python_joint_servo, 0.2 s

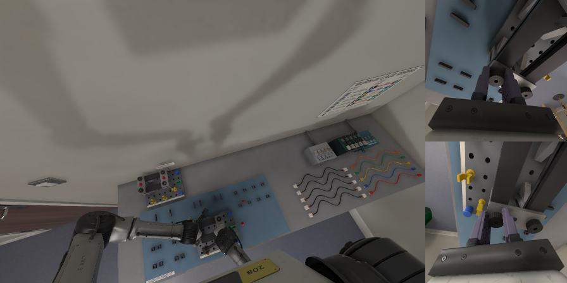R joints -39 -6 -28 105 -23 -73 93, 92 -36 139, 0 0 -100, 92 39 0, 25. L joints 44 24 -126 108 25 -65 -133, 164 102 140, 0 0 -100, -92 -38 0, 25. Torso joints 744. Base. Camera 218 -19 1011, 41 -13 -90, -30 -95 0
right.servo_j([-0.688, -0.109, -0.486, 1.839, -0.402, -1.268, 1.631])
right.gripper.move(0.025)
left.servo_j([0.766, 0.425, -2.203, 1.878, 0.436, -1.136, -2.321])
left.gripper.move(0.025)
torso.move(0.744)
base.move(0.000, 0.000, 0.000)

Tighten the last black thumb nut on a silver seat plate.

right.servo_j([-0.689, -0.113, -0.483, 1.838, -0.406, -1.267, 1.639])
right.gripper.move(0.036)
left.servo_j([0.768, 0.423, -2.208, 1.878, 0.436, -1.133, -2.331])
left.gripper.move(0.036)
